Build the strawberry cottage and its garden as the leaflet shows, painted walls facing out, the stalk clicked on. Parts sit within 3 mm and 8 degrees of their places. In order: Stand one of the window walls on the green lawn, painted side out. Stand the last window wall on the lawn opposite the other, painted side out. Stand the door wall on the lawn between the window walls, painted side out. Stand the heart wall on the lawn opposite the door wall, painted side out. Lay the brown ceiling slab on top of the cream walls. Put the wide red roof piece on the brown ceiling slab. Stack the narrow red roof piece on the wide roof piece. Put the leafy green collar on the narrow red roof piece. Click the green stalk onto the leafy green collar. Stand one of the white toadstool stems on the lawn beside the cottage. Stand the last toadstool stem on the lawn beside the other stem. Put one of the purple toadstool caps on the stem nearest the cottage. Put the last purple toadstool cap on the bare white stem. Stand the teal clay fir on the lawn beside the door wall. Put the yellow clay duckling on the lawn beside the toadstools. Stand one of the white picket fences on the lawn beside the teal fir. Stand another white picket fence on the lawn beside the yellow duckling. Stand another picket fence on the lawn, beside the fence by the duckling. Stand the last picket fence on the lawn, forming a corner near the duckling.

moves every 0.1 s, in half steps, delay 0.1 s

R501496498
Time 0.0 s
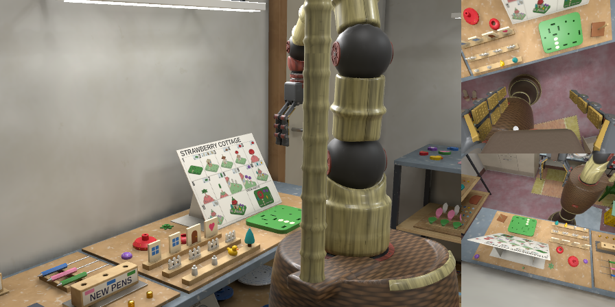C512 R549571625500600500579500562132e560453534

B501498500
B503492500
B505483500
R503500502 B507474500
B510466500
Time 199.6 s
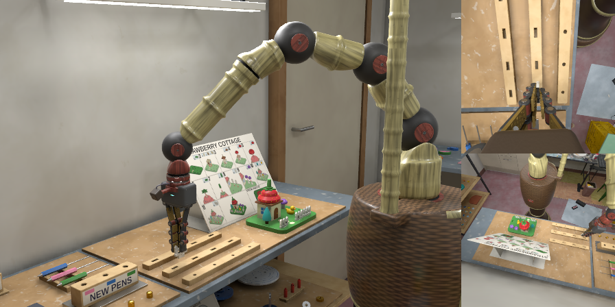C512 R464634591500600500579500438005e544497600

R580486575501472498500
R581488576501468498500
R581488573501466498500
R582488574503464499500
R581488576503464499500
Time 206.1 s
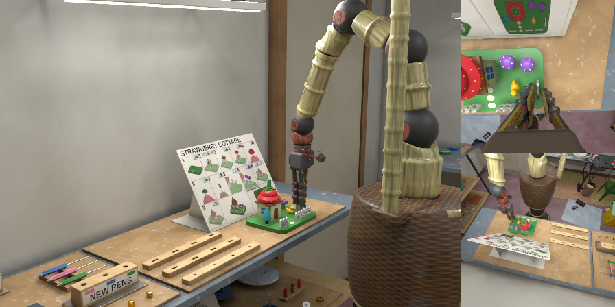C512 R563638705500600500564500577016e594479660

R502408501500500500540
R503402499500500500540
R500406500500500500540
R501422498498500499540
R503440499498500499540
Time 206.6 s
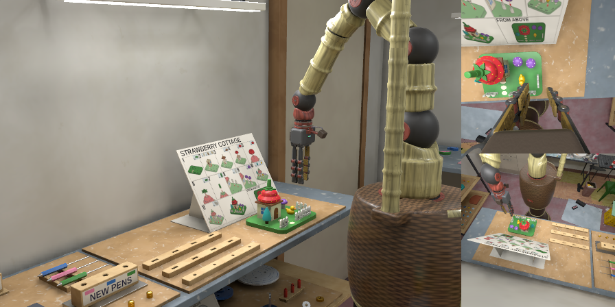C512 R563615705499600501564500577045e603467648

R503464499498500499540
R503484499498500499540
R502494501500500500540
R503496499500500500540
R504496497499500502540
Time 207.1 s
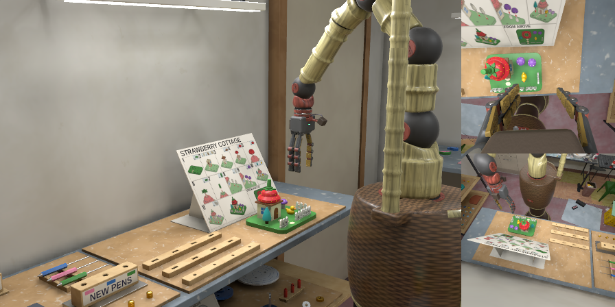C512 R563607705500600500564500577090e605464644

R503496499499500502534
hold
hold
hold
hold
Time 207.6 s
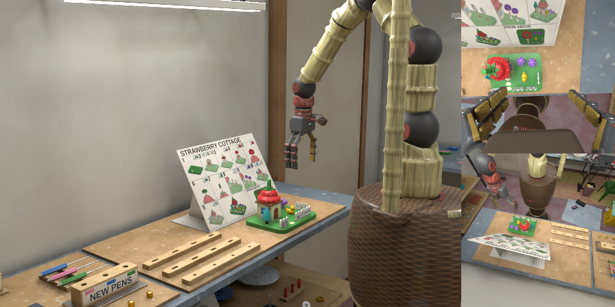C512 R563607705499600500564501577129e605464644

hold
hold
hold
hold
hold
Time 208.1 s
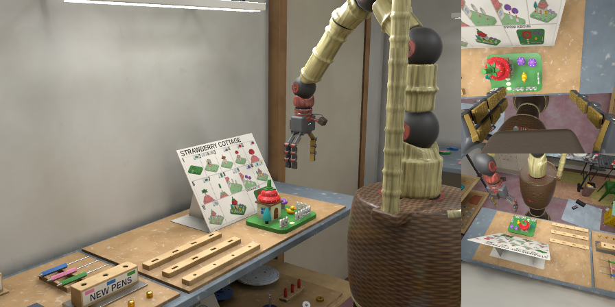C512 R563607705499600500564501577132e606464644

hold
hold
hold
hold
hold
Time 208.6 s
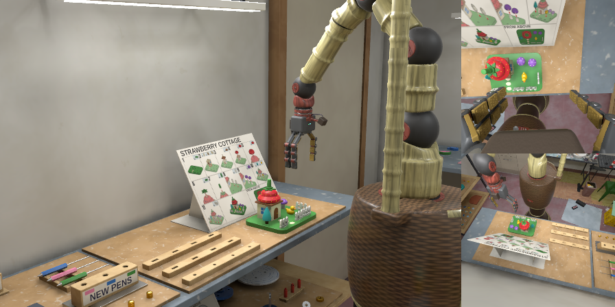C512 R563607705499600500564501577132e605464644

done
